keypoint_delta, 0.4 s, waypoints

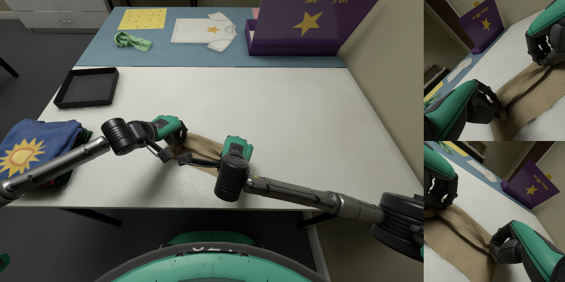R 50 491 253, 0 99 16, 28 -15 95, 0, tips 16 50 121, 21 61 126, 4 58 124, -13 56 122, -28 58 109. L -107 493 316, 12 99 11, -51 15 -85, 0, tips 18 -54 118, 21 -61 124, 5 -40 121, -13 -50 122, -27 -52 110. Base. Head 0 51. Camera 1298, 0 84 54, 100 0 0

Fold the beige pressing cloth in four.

R497485491500500499498500499t503519489i499483494m501496499r500500500l500500500 L496486497502500498504500496t501490495i499512496m500501500r500501500l500501500 B500500500
